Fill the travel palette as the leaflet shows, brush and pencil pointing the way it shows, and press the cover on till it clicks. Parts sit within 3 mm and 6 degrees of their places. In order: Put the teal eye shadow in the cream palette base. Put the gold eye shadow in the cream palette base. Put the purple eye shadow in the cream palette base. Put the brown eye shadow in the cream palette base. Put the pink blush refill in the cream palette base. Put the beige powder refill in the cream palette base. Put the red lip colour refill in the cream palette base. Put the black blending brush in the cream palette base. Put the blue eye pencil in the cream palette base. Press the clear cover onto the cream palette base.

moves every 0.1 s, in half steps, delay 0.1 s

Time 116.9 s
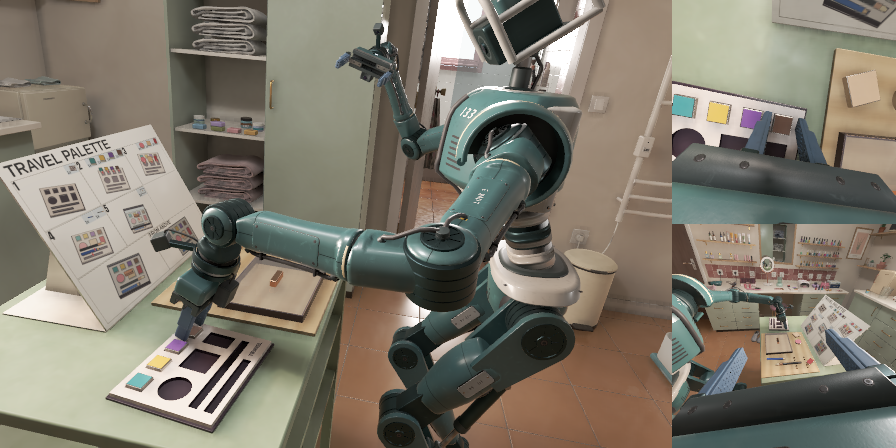C521 R515514548464523409409472529110e572567605 L450611401466593511529499596034e537558365

L495466535500496500500
L492472560498496499500
L490484579498494499500
L489492587500494500500
L489496592500492500500
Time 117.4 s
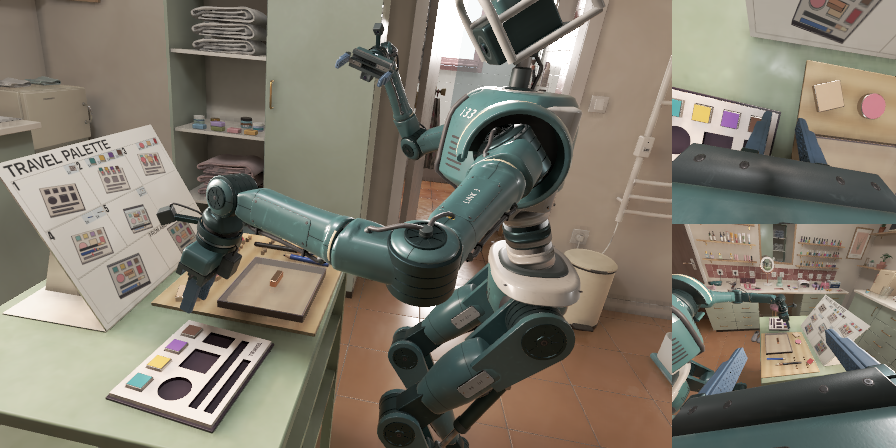C521 R515514548464523409409471529110e572567605 L448605416466594509524500597034e529561373

L489498592500492500500
L490500590500494500500
L490498585498494499500
L491498577498494499500
L494500561500494500500
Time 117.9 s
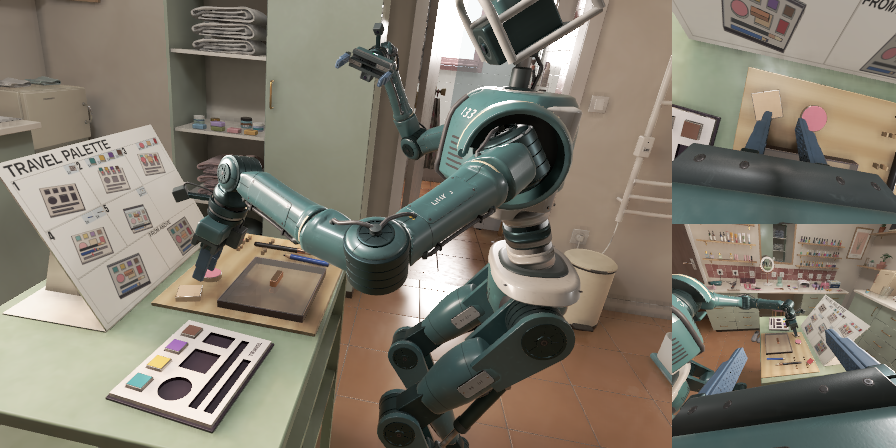C521 R515514548464523409409471529110e572567605 L445605442466594505517501598034e517566388

L496504542
L497506527
L499504513
hold
L500500500
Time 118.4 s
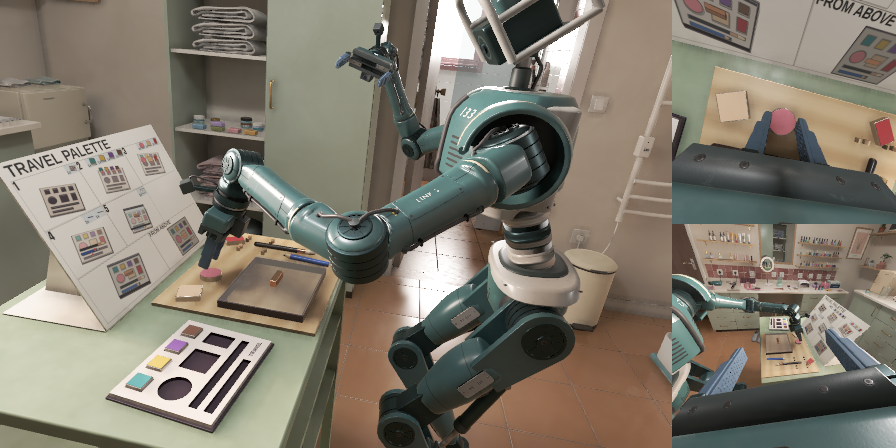C521 R515514548464523409409471529110e572567605 L444606449466594505516500599034e515567393

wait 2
L500506500500500500518
L500512500
L500514500
L500514500
L500514500502498501500
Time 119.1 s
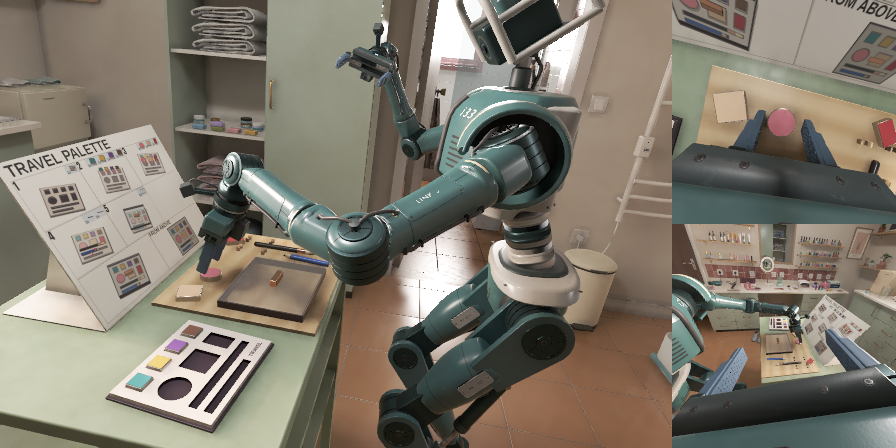C521 R515514548464523409409471529110e572567605 L444608449466594505516500599052e515568393

L500514500
L500514500500500500500
L500512500
hold
L501502498
